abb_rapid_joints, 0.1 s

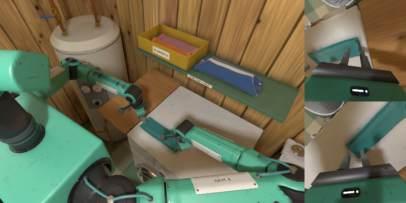R joints 95 55 -125 124 -113 50 -66, 476 -224 75, 17 18 -97, 59 77 25, 33. L joints 73 27 -95 108 68 -75 46, 507 20 75, 9 -14 -99, 61 79 -6, 32. Torso joints 728. Base. Camera 52 -377 899, 54 39 -75, 56 -83 -3
T_ROB_R: MoveAbsJ [95.3,54.7,-124.7,123.6,-113.2,50.4,-66.3], vmax, fine, tool0;
T_ROB_R: g_MoveTo 32.7;
T_ROB_L: MoveAbsJ [73.3,26.7,-94.5,108.0,67.5,-74.5,46.1], vmax, fine, tool0;
T_ROB_L: g_MoveTo 32.3;
Set_torso [728.0];
Set_base [0.0,0.0,0.0];

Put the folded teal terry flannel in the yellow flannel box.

T_ROB_R: MoveAbsJ [94.4,55.2,-123.4,121.9,-109.2,49.7,-78.3], vmax, fine, tool0;
T_ROB_L: MoveAbsJ [72.0,27.1,-92.7,106.3,69.8,-74.3,50.5], vmax, fine, tool0;
Set_base [0.0,-0.1,0.0];
